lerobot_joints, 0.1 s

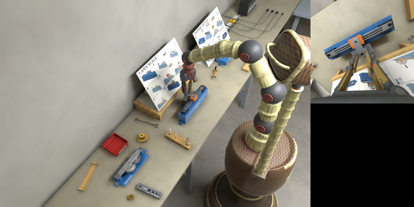R joints 12 4 28 94 0 52 16, 555 -111 143, 1 -1 -100, 47 88 0, 26. Torso joints 166. Base. Camera 13 1050 1472, 38 -54 -75, -86 -51 -7
{"j1.pos": 12.1, "j2.pos": 4.1, "j3.pos": 28.4, "j4.pos": 94.2, "j5.pos": -0.1, "j6.pos": 52.2, "j7.pos": 16.1, "grip.pos": 19, "t1.pos": 166.3, "forward.pos": 0.0, "left.pos": 0.0, "turn_left.pos": 0.0}

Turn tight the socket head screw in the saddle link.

{"j1.pos": 11.7, "j2.pos": 4.4, "j3.pos": 28.3, "j4.pos": 94.0, "j5.pos": -0.1, "j6.pos": 52.5, "j7.pos": -15.0, "grip.pos": 19, "t1.pos": 166.3, "forward.pos": 0.0, "left.pos": 0.1, "turn_left.pos": 0.0}
